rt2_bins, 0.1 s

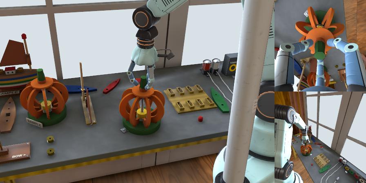R 369 176 193, 0 0 -100, -39 92 0, 38, tips 0 -27 146, 24 13 146, -23 14 146. Base. Camera -351 691 737, 69 -47 -55, -55 -84 3

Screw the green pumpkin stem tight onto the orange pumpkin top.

0 128 128 128 128 128 173 199 128 130 128 126 127 128 130 127 128 128 128 128
